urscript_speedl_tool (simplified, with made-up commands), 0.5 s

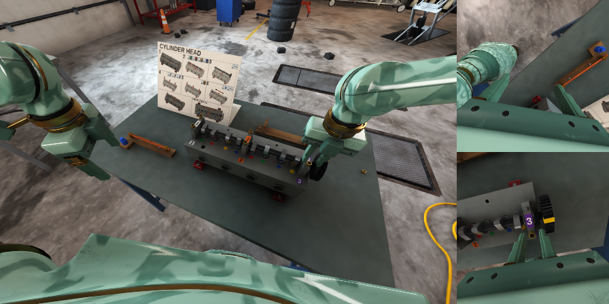R 233 350 233, 0 100 0, 92 0 -39, 26. L -298 314 214, 0 100 0, -19 0 98, 92. Base. Camera 530, 0 80 59, 100 0 0

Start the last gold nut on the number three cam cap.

right: speedl(in_tool([0.102, 0.145, -0.022, 0.01, 0.00, -0.95]), a=5)
right: rq_move(194)
left: speedl(in_tool([0.000, 0.000, 0.000, 0.00, 0.00, 0.00]), a=5)
left: rq_move(42)
set_base([0.000, 0.000, 0.000])
